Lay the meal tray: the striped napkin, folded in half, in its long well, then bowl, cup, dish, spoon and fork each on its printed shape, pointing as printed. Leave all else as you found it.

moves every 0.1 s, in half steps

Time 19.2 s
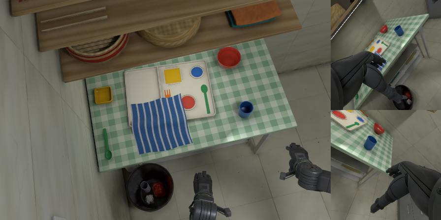C569 R601839324500600500505500600080t513490603i518589604m503590605r489590602l476588586e670781271 L519823294500600500495500400081t513510603i518411604m503410605r489410602l476412586e506800200

R501498497 L501498497
R501494497 L501494497
R501486497e498486501 L501484497e500486500
R502470499e498470501 L504470499e500470500
R504454499e498454501 L504454499e500454500
R503440497e500448500 L504440499e499446503
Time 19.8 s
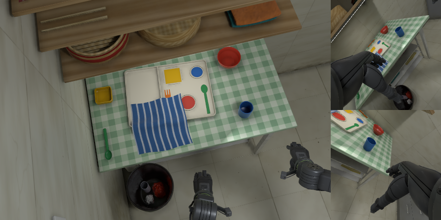C569 R601835324500600500505500600080t513490603i518589604m503590605r489590602l476588586e670777271 L519819294500600500495500400081t513510603i518411604m503410605r489410602l476412586e506796200

R501434497e500444500 L501432497e500444504
R501432497e500444500 L501432497e499442503
R502438499e500444500 L501438497e501442502
R502442499e500444500 L501442497e500444500
R502444499e498444501 L502444499e500446500
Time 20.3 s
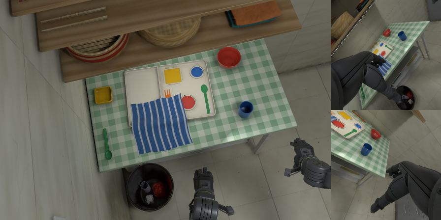C569 R601822324500600500505500600080t513490603i518589604m503590605r489590602l476588586e670766271 L519806294500600500495500400081t513510603i518411604m503410605r489410602l476412586e506785201

R501444497e498444501 L502442499e498446501
R503442497e500444500 L504442499e498444501
R503444497e500444500 L503444497e500444500
R504444499e500446500 L503444497e500446500
R502446499e498448501 L501446497e500448500
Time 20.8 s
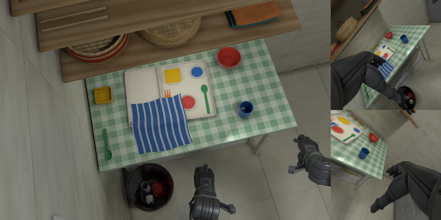C569 R601810324500600500505500600080t513490603i518589604m503590605r489590602l476588586e670754271 L519795294500600500495500400081t513510603i518411604m503410605r489410602l476412586e506773201

R501452497e499450503 L501452497e497450499
R501466497e497456503 L501466497e497458499
hold
hold
hold
